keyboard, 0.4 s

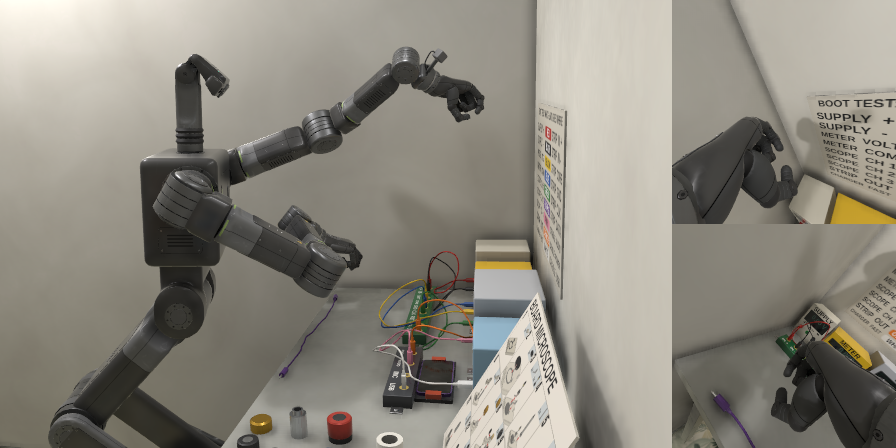R 5 494 1655, 19 97 12, 95 -21 21, 8, tips 18 30 107, 18 64 108, 6 43 74, -10 40 66, -21 39 59. L 346 80 1578, 43 90 -12, -78 30 -55, 12, tips 17 -28 106, 17 -67 108, 6 -43 74, -10 -40 66, -22 -39 59. Base. Camera 1339, -1 21 98, 100 5 0

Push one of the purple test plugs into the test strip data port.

R> a38 f2 w12 i13 e6 j7 L> x1
